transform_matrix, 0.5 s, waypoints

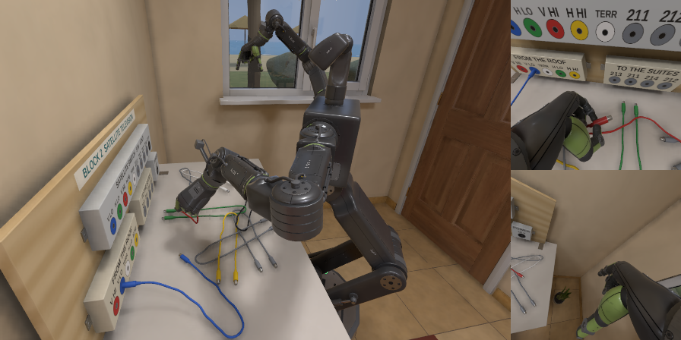R 431 -272 457, 0 0 -100, 100 0 0, 72, tips 15 -12 123, 15 105 124, 6 44 75, -10 40 66, -21 39 60. L 386 348 99, 32 -44 -84, -51 -83 24, 0, tips 18 -35 106, 18 -57 108, 6 -45 62, -10 -43 56, -22 -42 51. Base. Camera -17 920 574, 29 -85 -45, -94 -33 3
right matrix: 0.001 1.000 -0.002 0.431 1.000 -0.001 0.002 -0.272 0.002 -0.002 -1.000 0.457; gripper: 0.072; thumb: 0.015 -0.012 0.123; index: 0.015 0.105 0.124; middle: 0.006 0.044 0.075; ring: -0.010 0.040 0.066; little: -0.021 0.039 0.060
left matrix: 0.798 -0.509 0.323 0.386 -0.350 -0.827 -0.439 0.348 0.491 0.237 -0.838 0.099; gripper: 0.000; thumb: 0.018 -0.035 0.106; index: 0.018 -0.057 0.108; middle: 0.006 -0.045 0.062; ring: -0.010 -0.043 0.056; little: -0.022 -0.042 0.051
base: 0.000 0.000 0.000

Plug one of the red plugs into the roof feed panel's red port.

right matrix: 0.001 1.000 -0.001 0.430 1.000 -0.001 0.002 -0.272 0.002 -0.001 -1.000 0.457; index: 0.015 0.106 0.124; little: -0.020 0.039 0.060
left matrix: 0.877 -0.089 0.472 0.343 0.066 -0.951 -0.302 0.464 0.476 0.296 -0.828 0.100; thumb: 0.018 -0.043 0.102; index: 0.019 -0.049 0.104; ring: -0.010 -0.043 0.055; little: -0.021 -0.041 0.051
